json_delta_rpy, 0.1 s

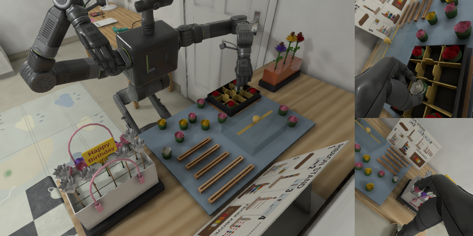R 296 -324 355, 0 0 -100, 99 11 0, 96, tips 15 -12 123, 21 106 124, 4 106 125, -13 107 122, -28 104 102. L 462 229 82, 0 0 -100, -70 71 0, 16, tips 15 -26 124, 15 -69 125, 7 -44 69, -10 -40 62, -21 -39 56. Base. Camera 1020 -546 723, -60 42 -67, 62 78 -6

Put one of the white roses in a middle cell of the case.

{"left": {"position": {"x": -0.1, "y": -0.3, "z": -1.5}, "grip": 0.13, "thumb": {"thumb_x": -0.5, "thumb_y": 1.9, "thumb_z": 0.6}, "index": {"index_x": -0.1, "index_y": -1.1, "index_z": 0.3}}}
